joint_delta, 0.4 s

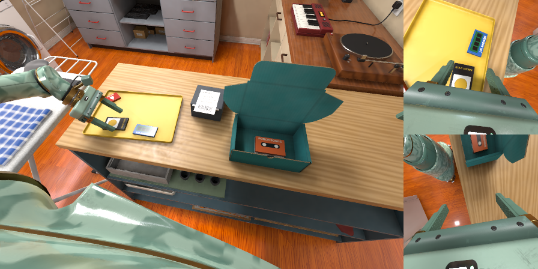R joints 71 54 -45 96 145 -141 -8, 475 -312 1086, -5 22 -97, 98 20 0, 110. L joints 7 83 -29 83 -66 70 -118, 379 468 897, 21 -62 -75, -95 -32 0, 75. Torso joints 360. Base. Head 22 56. Camera 124 27 1384, 52 21 -83, 38 -93 0

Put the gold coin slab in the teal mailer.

R500500500500500500500500 L502484497462494519468500 B500500500
